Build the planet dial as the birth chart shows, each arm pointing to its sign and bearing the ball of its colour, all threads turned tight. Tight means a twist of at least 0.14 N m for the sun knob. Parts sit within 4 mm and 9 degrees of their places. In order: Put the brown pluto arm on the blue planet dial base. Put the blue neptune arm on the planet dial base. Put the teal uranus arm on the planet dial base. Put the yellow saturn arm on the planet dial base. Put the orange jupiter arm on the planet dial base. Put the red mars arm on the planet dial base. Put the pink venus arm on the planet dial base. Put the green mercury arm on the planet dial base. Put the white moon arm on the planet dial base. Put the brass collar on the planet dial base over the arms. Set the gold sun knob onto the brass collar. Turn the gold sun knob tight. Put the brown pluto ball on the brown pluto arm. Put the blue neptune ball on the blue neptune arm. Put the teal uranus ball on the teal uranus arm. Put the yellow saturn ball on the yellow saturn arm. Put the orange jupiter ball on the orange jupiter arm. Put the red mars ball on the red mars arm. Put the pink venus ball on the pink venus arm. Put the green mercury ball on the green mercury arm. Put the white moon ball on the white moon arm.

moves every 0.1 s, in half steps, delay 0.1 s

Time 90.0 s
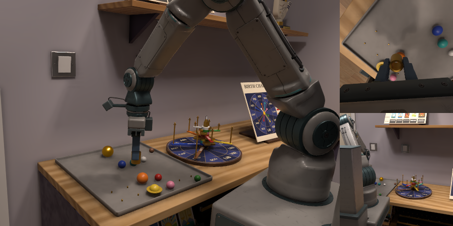C513 R483579457500600500491500600028e533463410

R566442591
R570452596
R571458599
R571466599
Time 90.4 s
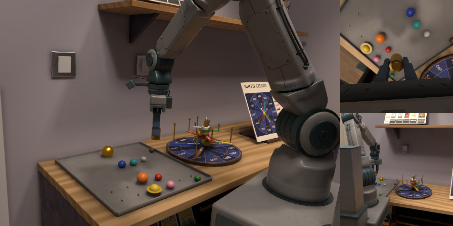C513 R497567476500600500491500600028e540458419

R570470600
R572476601
R575480603
R575484603
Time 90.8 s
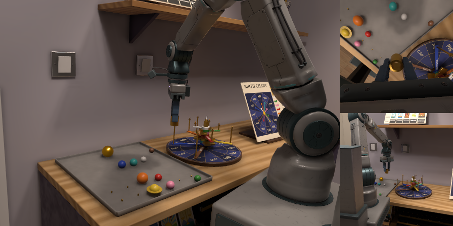C513 R511562497500600500491500600028e542458429

R575488603
R574492602502500501500
R574494602
R574498602
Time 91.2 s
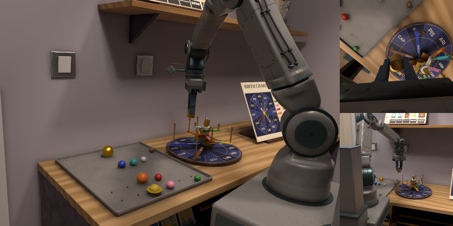C513 R527559518500600500491500600028e542462443

R571502599
R558508580
R541512557
R519510529
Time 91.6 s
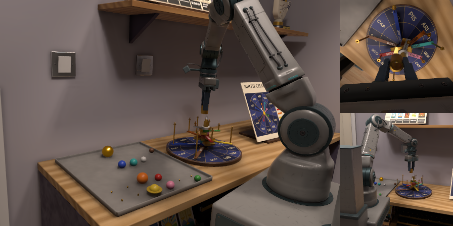C513 R540561537500600500491500600028e542468457

hold
hold
hold
R500516500
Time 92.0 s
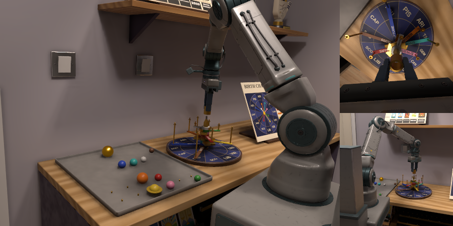C513 R541561539500600500491500600028e542468458

R500534500
R498546499
R498546499
R503546499e483518514
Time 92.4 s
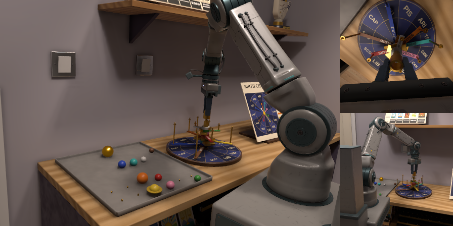C513 R541568539500600500491500600028e540471460

R502540501
R500524500
R500508500
hold
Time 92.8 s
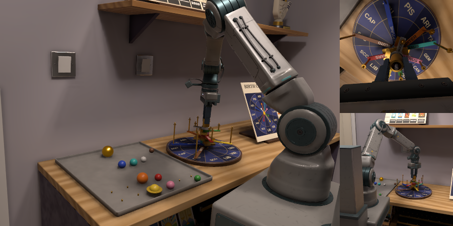C513 R542575539500600500491500600028e538473462

hold
R500502500500500500531
hold
hold
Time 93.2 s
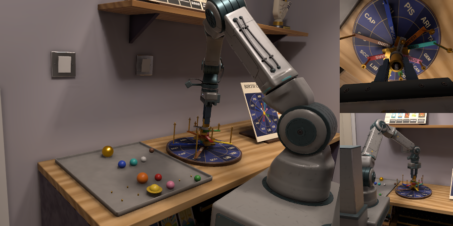C513 R542575539500600500491500600058e538473462

hold
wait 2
R482486492
R459474484
R422474471
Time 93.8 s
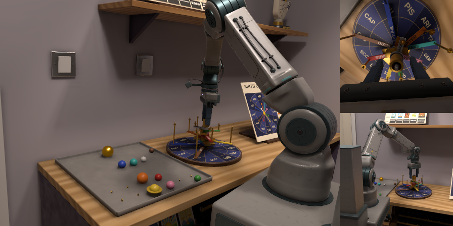C513 R539574538500600500491500600059e537472460

R395484463
R377494457
R376500456
R376502456
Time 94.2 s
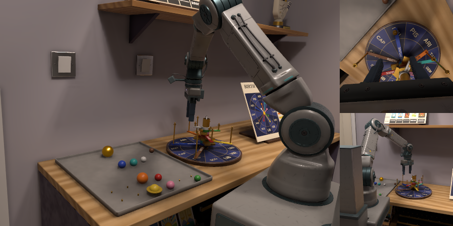C513 R518571530500600500491500600059e530473451

R376506456
R376510456
R376512456
R377516457
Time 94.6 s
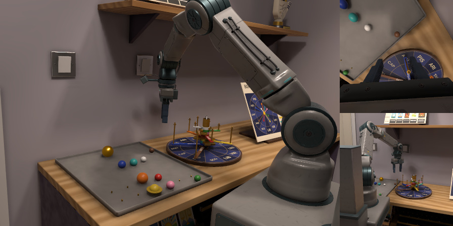C513 R492572521500600500491500600059e521479445

R377520457
R377526457
R379532458500500500500e448566487
R385546459
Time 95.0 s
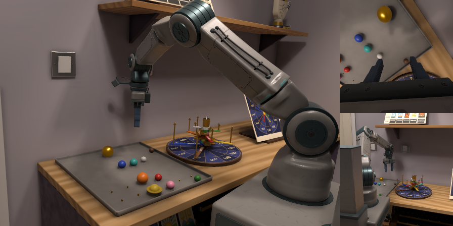C513 R467577512500600500491500600059e511490442

R396558465
R427562475
R459556487
R486534497
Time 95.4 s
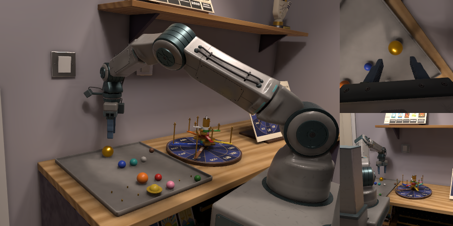C513 R449587505501600500491500600059e504501442

R497512501
hold
hold
R502526501
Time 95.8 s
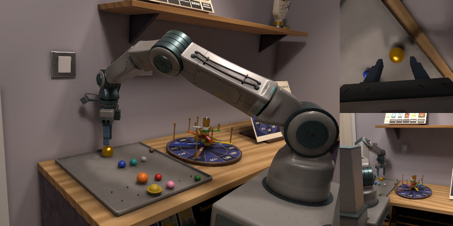C513 R447591505500600500491500600059e503504443

R501552503
R502562501
R499546502
R501526498
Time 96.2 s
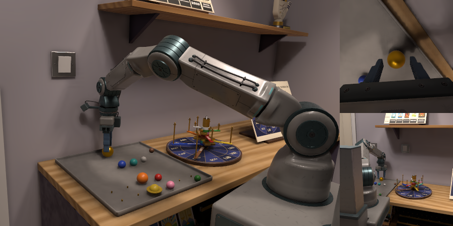C513 R447601505500600500491500600059e501509444

hold
hold
R500500500
hold
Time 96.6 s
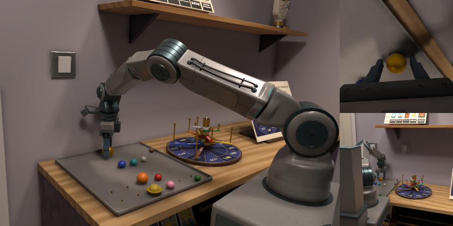C513 R447603505500600500491500600059e501510444

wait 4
R501500503500500500460
R501500503500500500460
R501500503500500500460
R502500501500500500490
